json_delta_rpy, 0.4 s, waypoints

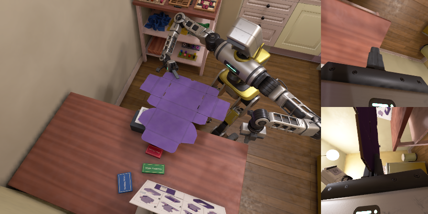R 343 -206 987, 24 96 11, 13 8 -99, 3. L 327 352 1011, 9 10 -99, -64 76 2, 0. Base. Camera 913 440 2059, -28 -43 -86, -81 59 -3

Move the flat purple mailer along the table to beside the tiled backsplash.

{"right": {"position": {"x": 0.0, "y": -0.3, "z": 0.4}, "rotation": {"roll": 0.6, "pitch": -0.2, "yaw": -0.6}, "grip": 0.00}, "left": {"position": {"x": 0.1, "y": -1.0, "z": 0.4}, "rotation": {"roll": 0.0, "pitch": 0.1, "yaw": -0.2}}, "base": {"forward": 6.8, "left": 0.3, "turn_left": 13.7}}
